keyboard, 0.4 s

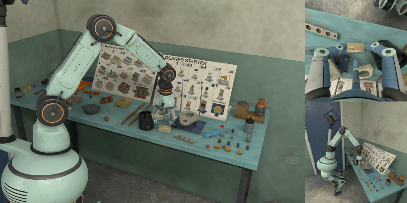R 67 722 1258, 0 100 0, -72 0 69, 52, tips 0 -34 147, 29 17 147, -29 17 147. Base. Camera 783, 1 44 90, 100 -1 0

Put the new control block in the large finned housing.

> d1 f22 w1
